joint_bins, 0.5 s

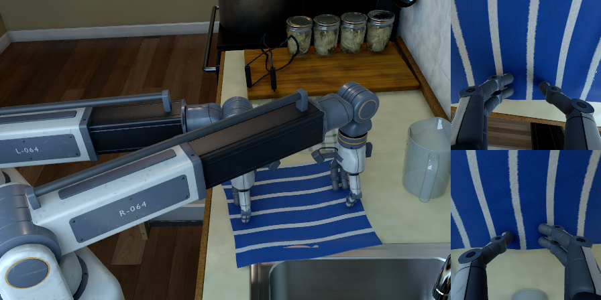R joints 16 92 233 0 -92 -73, 677 -347 932, -1 0 -100, 55 84 0, 40, tips 0 -29 146, 12 28 147, -12 28 146. L joints -41 92 157 0 -92 94, 482 -214 932, 0 -1 -100, -60 -80 1, 40, tips 0 29 145, 12 -28 146, -12 -28 146. Torso joints 650. Camera -27 -782 1693, 50 61 -61, 73 -67 -7

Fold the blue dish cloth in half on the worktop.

128 128 128 128 128 128 83 128 128 128 128 128 128 128 128 128 128 128 128 128 128 128 82 128 128 128 128 128 128 128 128 128 128
